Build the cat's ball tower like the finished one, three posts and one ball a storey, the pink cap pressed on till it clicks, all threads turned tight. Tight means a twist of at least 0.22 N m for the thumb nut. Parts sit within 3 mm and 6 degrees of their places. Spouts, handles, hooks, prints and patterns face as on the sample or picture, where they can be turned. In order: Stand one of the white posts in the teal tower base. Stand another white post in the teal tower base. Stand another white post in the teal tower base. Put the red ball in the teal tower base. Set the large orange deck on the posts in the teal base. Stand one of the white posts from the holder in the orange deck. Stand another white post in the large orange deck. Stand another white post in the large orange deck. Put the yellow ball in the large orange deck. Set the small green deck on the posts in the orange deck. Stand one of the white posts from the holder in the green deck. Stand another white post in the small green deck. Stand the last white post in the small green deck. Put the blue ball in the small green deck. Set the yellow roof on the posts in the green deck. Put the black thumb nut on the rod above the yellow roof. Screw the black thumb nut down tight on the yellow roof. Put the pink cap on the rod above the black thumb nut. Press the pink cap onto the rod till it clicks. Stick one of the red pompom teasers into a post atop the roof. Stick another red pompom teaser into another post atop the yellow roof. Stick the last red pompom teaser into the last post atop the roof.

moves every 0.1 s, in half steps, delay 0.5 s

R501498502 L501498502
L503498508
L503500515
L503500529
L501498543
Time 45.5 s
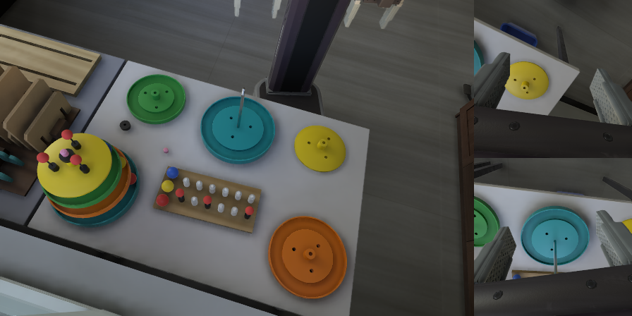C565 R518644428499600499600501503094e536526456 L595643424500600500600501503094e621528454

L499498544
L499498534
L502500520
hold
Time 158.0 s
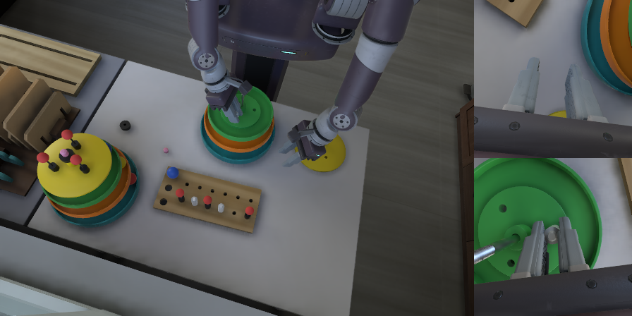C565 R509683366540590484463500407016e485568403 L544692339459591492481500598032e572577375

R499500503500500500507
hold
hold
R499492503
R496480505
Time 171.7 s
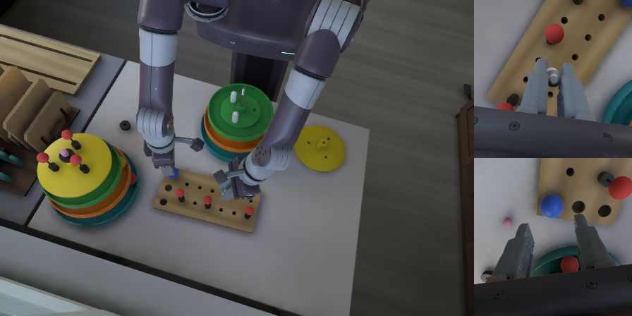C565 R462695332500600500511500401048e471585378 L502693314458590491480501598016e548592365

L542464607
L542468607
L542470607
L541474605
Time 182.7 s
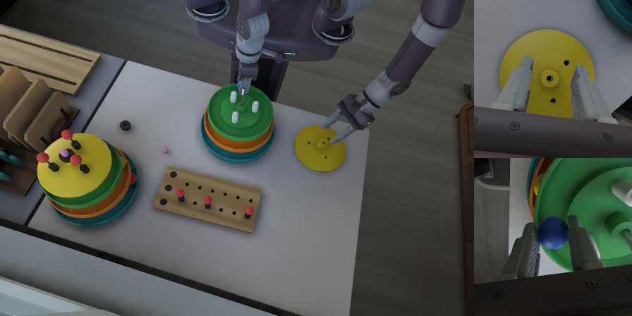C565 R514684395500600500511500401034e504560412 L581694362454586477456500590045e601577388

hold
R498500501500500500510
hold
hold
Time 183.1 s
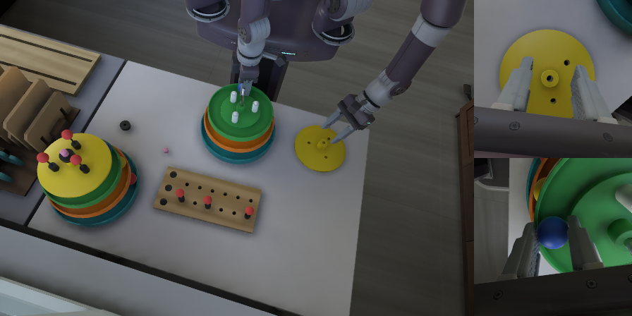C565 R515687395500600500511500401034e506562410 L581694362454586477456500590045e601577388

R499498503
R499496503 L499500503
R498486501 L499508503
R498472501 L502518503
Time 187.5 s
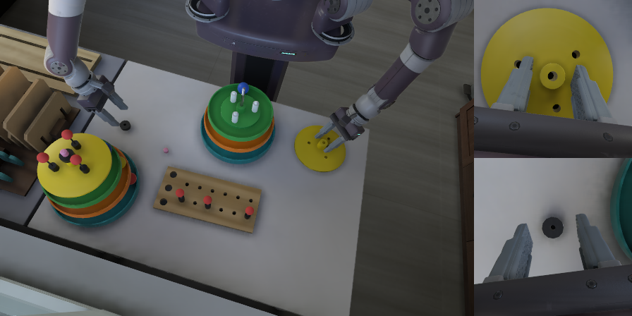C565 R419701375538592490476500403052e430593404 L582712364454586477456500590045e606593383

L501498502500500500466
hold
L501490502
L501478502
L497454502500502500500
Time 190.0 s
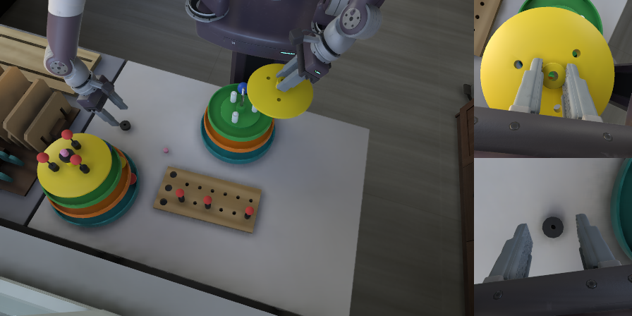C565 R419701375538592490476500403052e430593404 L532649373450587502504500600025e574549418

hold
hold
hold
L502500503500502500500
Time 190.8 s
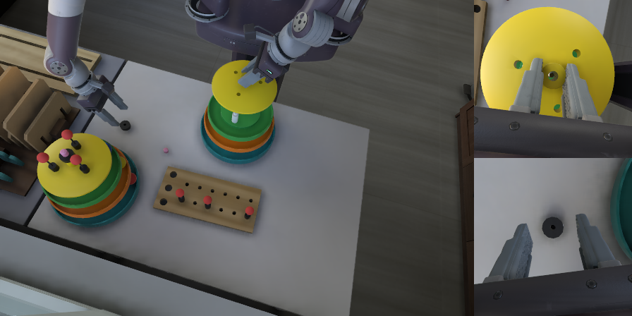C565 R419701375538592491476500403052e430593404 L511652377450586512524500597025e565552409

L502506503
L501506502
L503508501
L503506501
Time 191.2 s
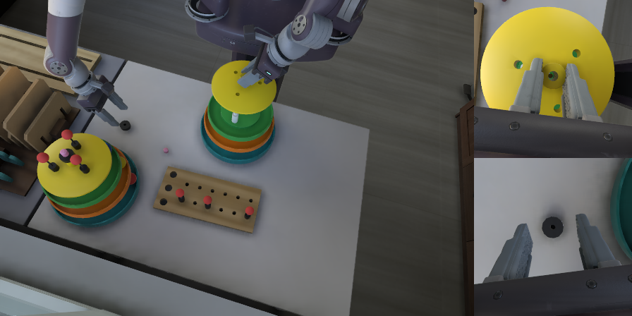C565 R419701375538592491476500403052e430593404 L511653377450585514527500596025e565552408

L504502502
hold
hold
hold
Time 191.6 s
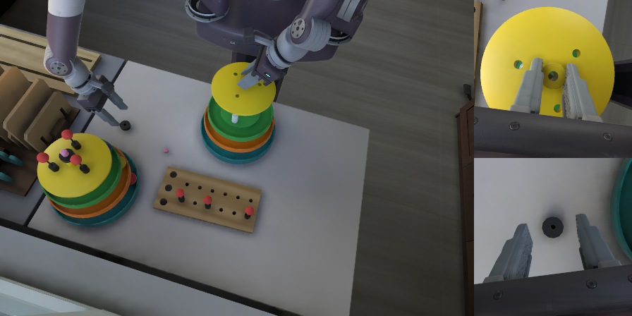C565 R419701375538592490476500403052e430593404 L511655377450586514527499596025e564553407

hold
L501510502
L501524502
L503542501
L504554499
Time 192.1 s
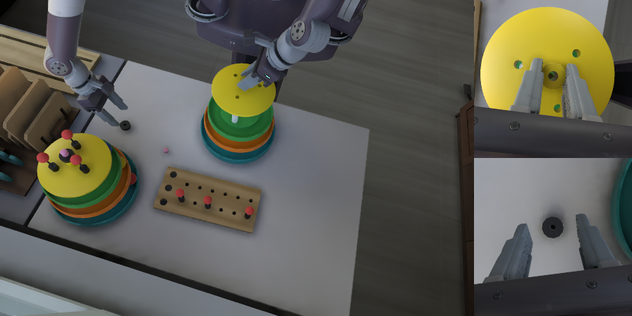C565 R419701375538592490476500403052e430593404 L511656377450586514527500596025e564553407

L504548499498500501500
L504534502
L504514502
hold
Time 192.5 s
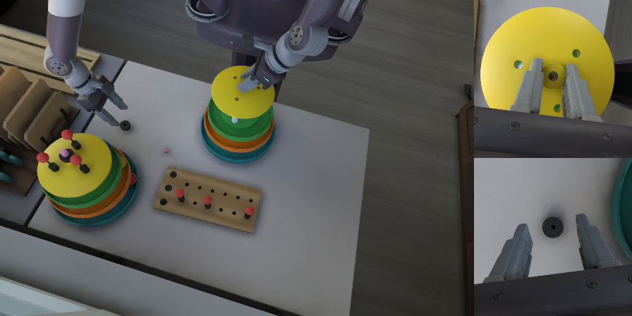C565 R419701375538592490476500403052e430593404 L511660377450586514527499596025e562555405

L503498501
hold
hold
L501502502
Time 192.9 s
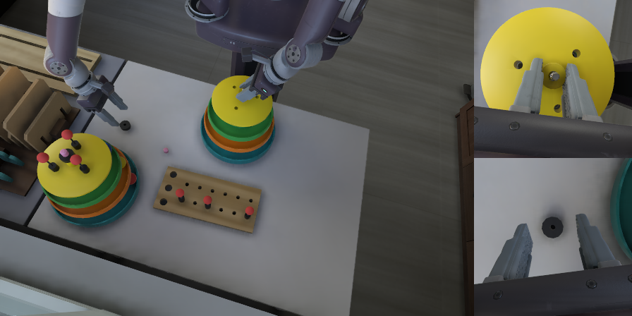C565 R419702375538592491476500403052e430593404 L511669377450585514527500596025e559559399

L501504502501502502500
L501506502
L503506501
L503506501
L503506501
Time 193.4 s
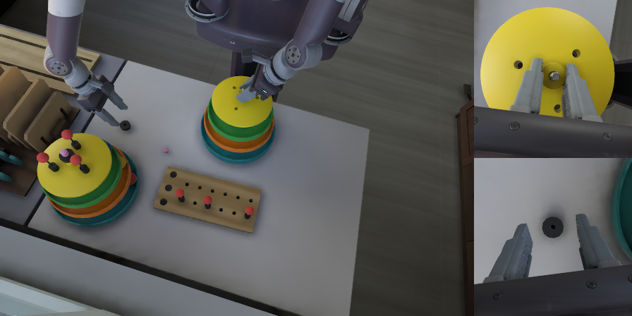C565 R419701375538592490476500403052e430593404 L511669377450586514527500596025e559560398

L503506501
L503506501
L503506501
hold
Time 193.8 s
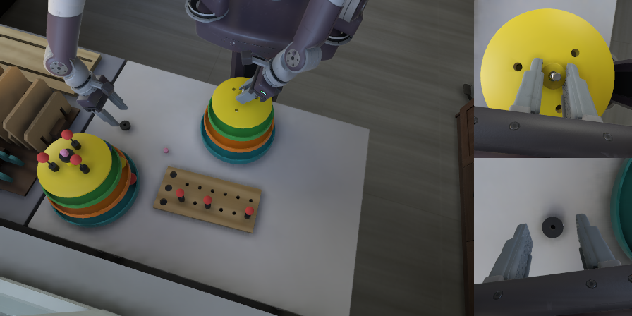C565 R419701375538592490476500403052e430593404 L511671377450585515528499596025e558561397

hold
hold
hold
hold
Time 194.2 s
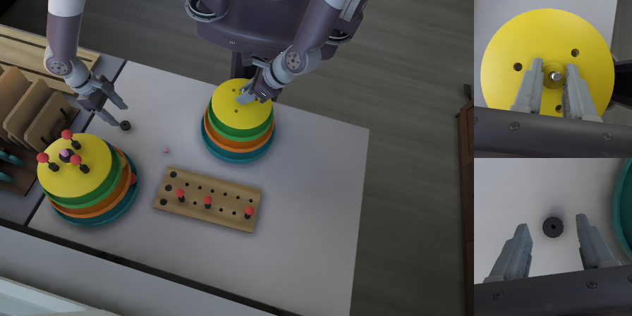C565 R419701375538592490476500403052e430593404 L511672377449585515528500596025e558562396

hold
hold
hold
hold
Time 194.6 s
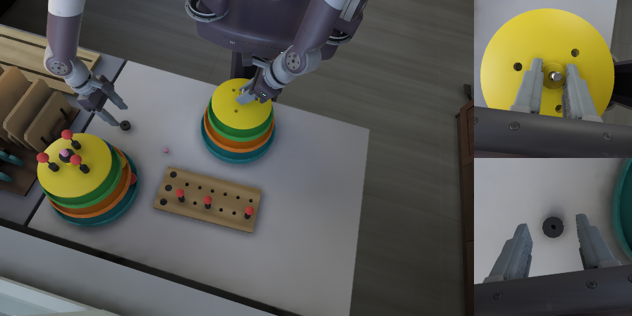C565 R419701375538592490476500403052e430593404 L511672377449585515528500596025e558562396

hold
hold
hold
hold
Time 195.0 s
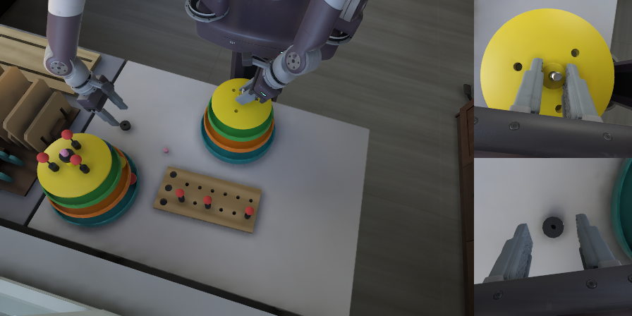C565 R419701375538592490476500403052e430593404 L511672377449585515528500596025e558562396

hold
hold
hold
hold
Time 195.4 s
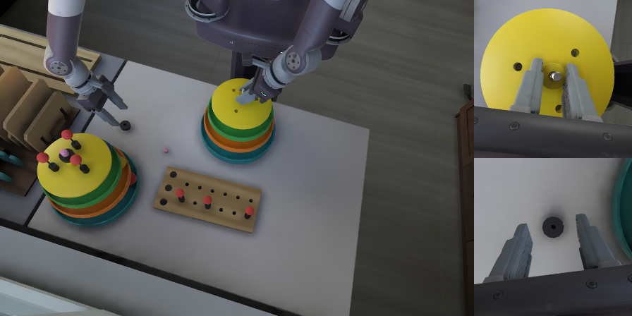C565 R419701375538592490476500403052e430593404 L511672377449585515528500596025e558562396

hold
hold
L503498501500500500500
hold
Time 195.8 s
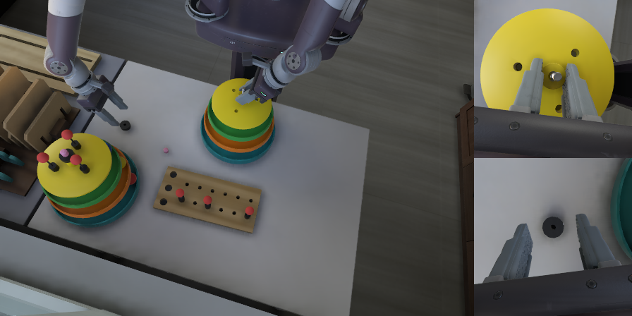C565 R419701375538592490476500403052e430593404 L511672377449585515528500596025e558562396

hold
hold
hold
hold
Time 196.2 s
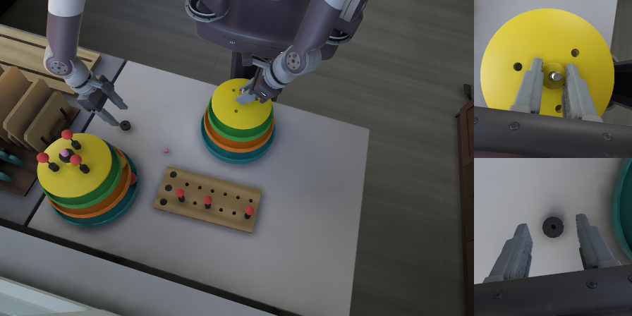C565 R419701375538592490476500403052e430593404 L511672377449585515528500596025e558562396

hold
hold
L501498502500500500515
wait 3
L504498502
R501504502 L510496500
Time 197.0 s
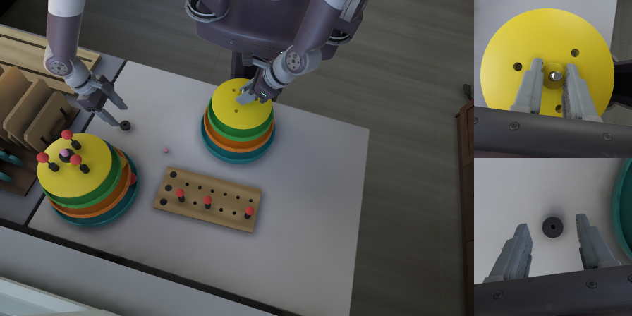C565 R419701375538592490476500403052e430593404 L511672377449585515528500596025e558562396

R504514502 L519490496
R505528504 L539474490
R507542503 L560458485
R507540503 L580452481
R506530501 L594458481
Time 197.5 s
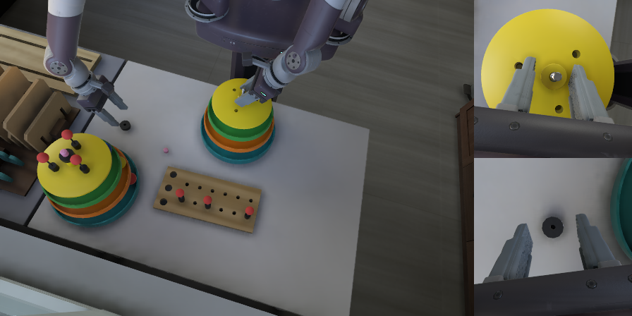C565 R419702375538592490476500403052e430593404 L511672377449585515528500596040e558562396

R504516502499502503500 L602472483
L606488485
L605496486
L600500487
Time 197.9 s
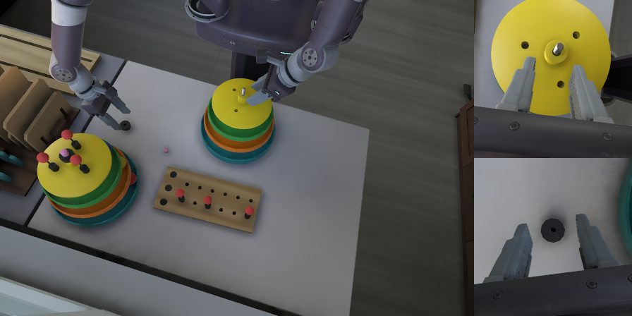C565 R419709375539592491476500403052e429597403 L520665374449584515528500596040e564558398

L578500490
L553500495
L528500498
L513500501
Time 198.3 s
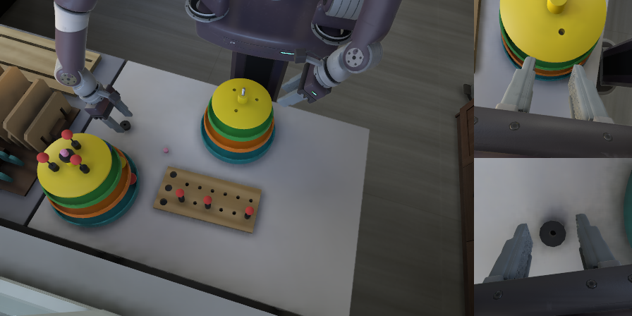C565 R420712375538592490476500403052e428600403 L541660370448584515528500596040e574555401

hold
hold
L501500502
hold
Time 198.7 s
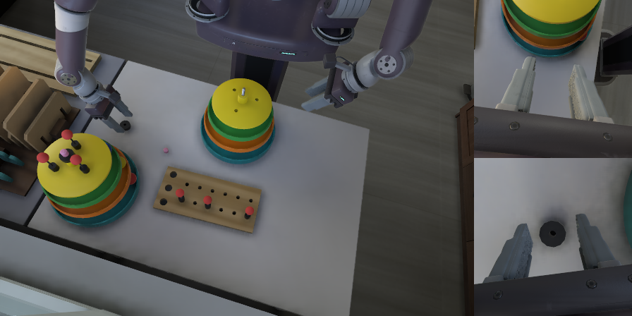C565 R420712375538592490476500403052e428600403 L555660368448584515528500596040e581555400

R503498501
L503500501
R504496502
hold
R503498501
hold
R501502502
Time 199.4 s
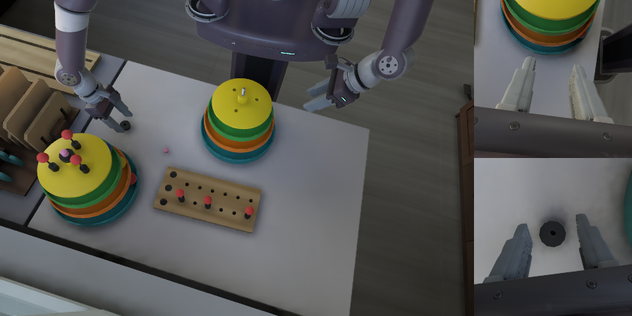C565 R420712375538592490476500403052e428600403 L556661368449585515528500596040e581556399

R499510506
R500518507
R499522506
R499522503
R501514502
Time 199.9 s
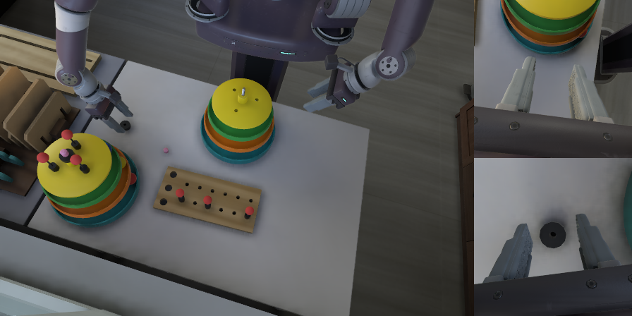C565 R420712375538592490476500403052e429600402 L556661368449585515528500596040e582556399

R501504502
hold
R501498502500500500469
hold
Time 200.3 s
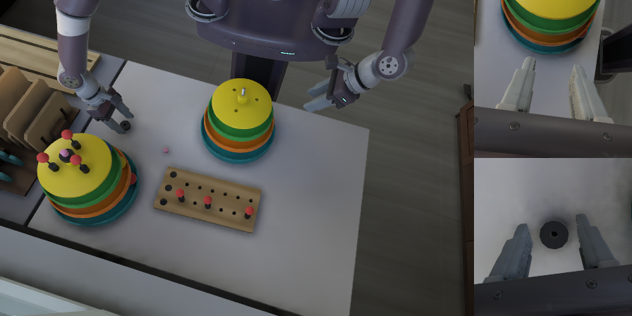C565 R420716376538592490476500403052e427603402 L556661368449585515528500596040e582556399

hold
hold
R501494502
R501482502
R506464501
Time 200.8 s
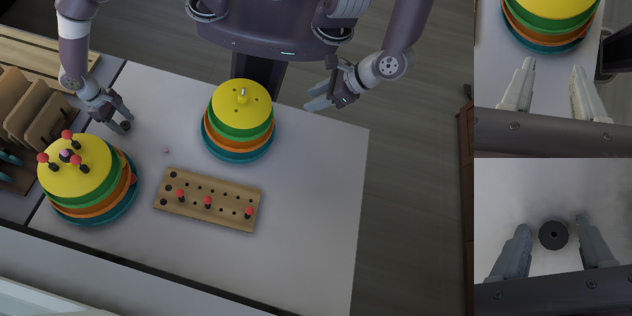C565 R420718376538592490476500403052e427605402 L556661368449585515528500596040e582556399

R516442501
R533428502
R560428502
R584434502
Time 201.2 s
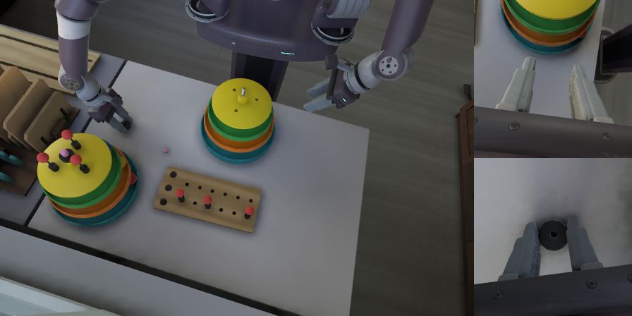C565 R420717376538592490476500403033e427605402 L556661368449585515528500596040e582556399

R597438503
R597438503
R597438503
R597438503
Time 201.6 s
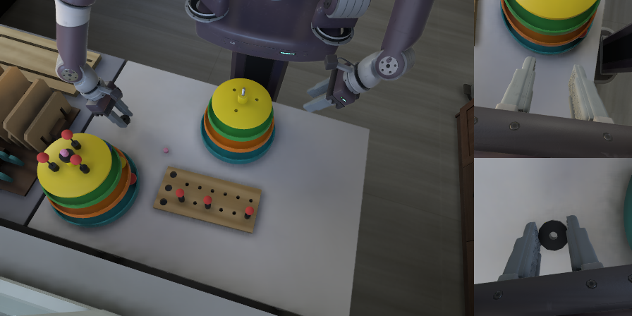C565 R423707376537592490475499403033e431595403 L556661368449585515528500596040e582556399

R597438503
R597438503
R597438503
R596438504
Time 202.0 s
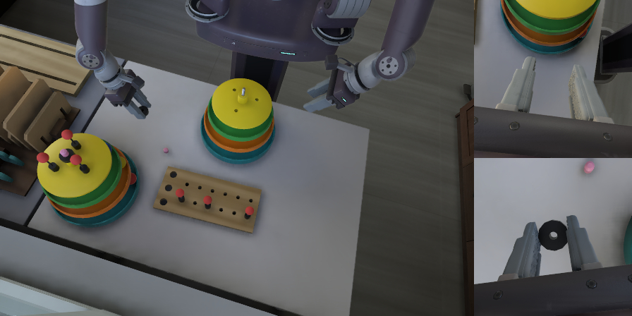C565 R441694376537592490475499403033e444580405 L556661368449585515528500596040e582556399

R596438504
R594438503502498499500
R596438502
R596438502
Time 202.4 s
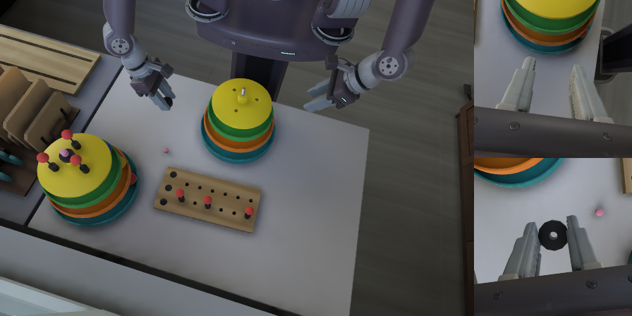C565 R461682376537592490476499403033e459568409 L556661368449585515528500596040e581556399

R594440503
R590444503
R577460503
R560482502
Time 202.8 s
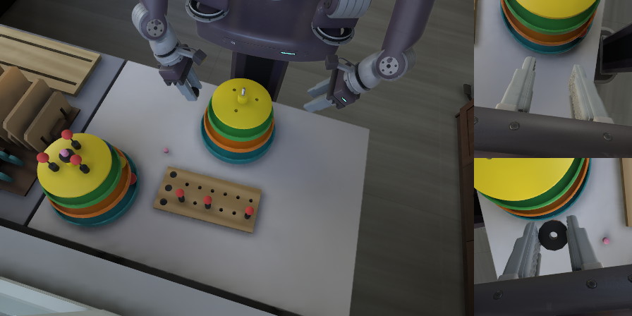C565 R480669376537593490476500403033e474558418 L556661368449585515528500596040e581556399

R536506502
R516518501
R504514499
hold
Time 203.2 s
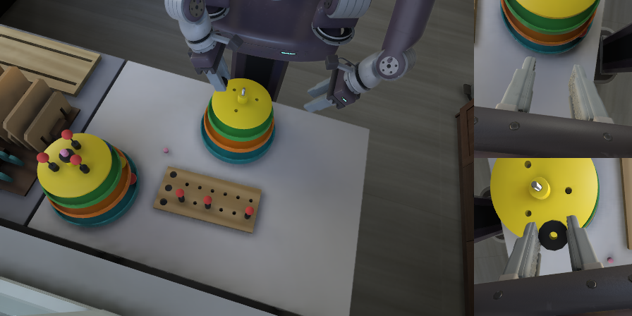C565 R500657376537593491476500403033e483552428 L556661368449585515528500596040e581556399

hold
hold
R503498501
R507500500
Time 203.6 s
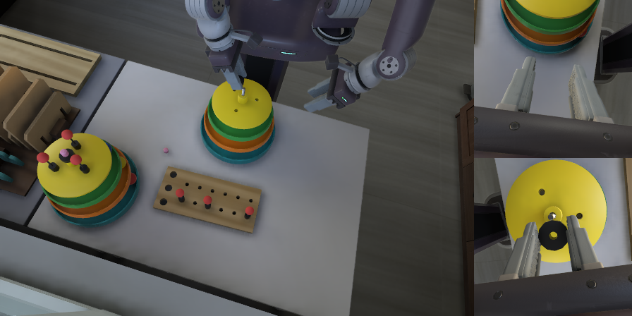C565 R509657377538592491476500403033e485552428 L556661368449585515528500596040e582556399

R511500502
R511500502
R511500502
R512500499
R512500499
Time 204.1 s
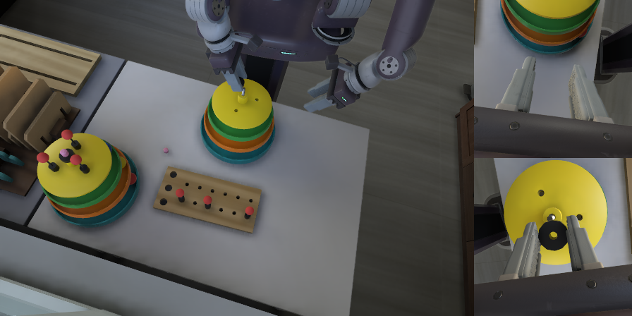C565 R509657376538592491476500403033e485552427 L556661368449585515528500596040e582556399

R511500502
R507502503
R503504501
R500506500e503500491
